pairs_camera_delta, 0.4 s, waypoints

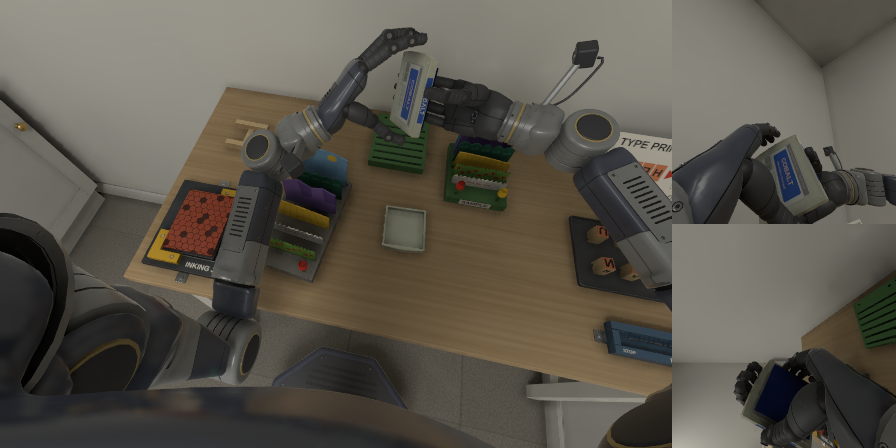R 121 -203 479, -96 -8 -28, -19 -54 82, 87, tips 15 -4 124, 21 97 125, 4 98 125, -13 98 122, -28 94 107. L 109 -191 473, 99 2 12, -8 84 53, 96, tips 15 23 117, 21 -116 118, 4 -116 120, -12 -116 116, -29 -114 96. Base. Head 12 62. Camera 657, 0 -47 -88

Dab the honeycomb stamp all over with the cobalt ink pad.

R: position x=+0 y=+0 z=+0 rotation rx=+0.1 ry=+0.1 rz=-0.1 grip=-14 thumb thumb_x=+0 thumb_y=+18 thumb_z=+2 index index_x=-1 index_y=-10 index_z=+2 middle middle_x=+0 middle_y=-5 middle_z=+0 ring ring_x=+0 ring_y=-2 ring_z=+0 little little_x=+0 little_y=+0 little_z=+0 | L: position x=+4 y=+0 z=+1 rotation rx=+0.0 ry=-0.1 rz=-0.1 grip=-5 thumb thumb_x=+0 thumb_y=-11 thumb_z=+6 index index_x=+0 index_y=+14 index_z=+6 middle middle_x=+0 middle_y=+14 middle_z=+5 ring ring_x=+0 ring_y=+16 ring_z=+5 little little_x=+1 little_y=+14 little_z=+9 | base forward=+0 left=+0 turn_left=+0.0
